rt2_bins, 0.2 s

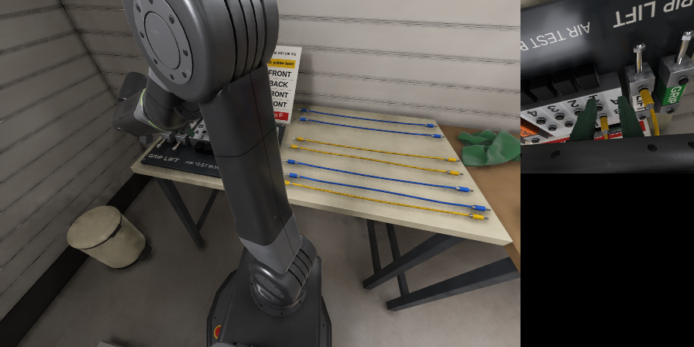R 390 392 102, 52 1 -85, 13 99 10, 26. Base. Head 13 48. Camera -93 20 506, 65 15 -74, 23 -97 0

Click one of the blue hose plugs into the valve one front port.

0 134 95 131 143 144 111 194 128 128 128 128 128
